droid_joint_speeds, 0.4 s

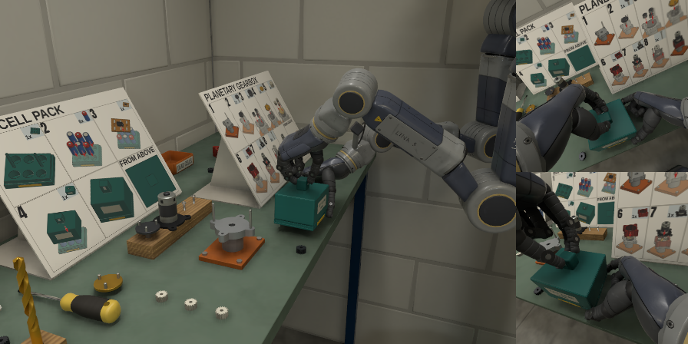R joints -34 10 0 83 5 -38 51, 484 118 20, 6 69 -72, 100 -8 1, 56, tips 17 -2 125, 17 93 126, 6 45 63, -10 43 56, -22 41 51. L joints 3 15 5 108 20 -88 0, 487 165 112, -3 -30 -95, -100 7 0, 16, tips 14 -31 124, 23 -62 125, 6 -62 125, -10 -43 56, -22 -42 51. Torso joints 650. Base. Camera 290 1007 439, 31 -89 -34, -94 -33 -1

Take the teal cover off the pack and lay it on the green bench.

[0.00, 0.00, 0.00, 0.00, 0.00, 0.00, 0.00, 0.58, -0.003, 0.000, 0.000, 0.000, 0.000, 0.000, 0.000, 0.000, 0.000, 0.000, 0.000, 0.000, 0.000, 0.000, 0.000, 0.01, 0.04, 0.00, 0.02, 0.00, -0.06, 0.01, 0.99, 0.000, 0.000, 0.000, 0.000, 0.000, 0.000, 0.000, 0.000, 0.000, 0.000, 0.000, 0.000, 0.000, 0.000, 0.000, 0.000, 0.000, 0.000, 0.000]
